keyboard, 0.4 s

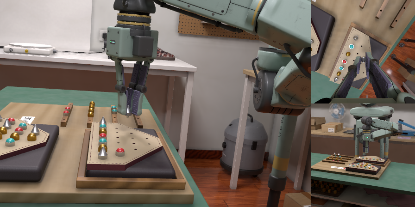R -41 150 656, 0 100 1, 81 -1 59, 13. Camera 258, 2 21 98, 100 -9 0

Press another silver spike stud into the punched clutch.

> a3 s70 x13
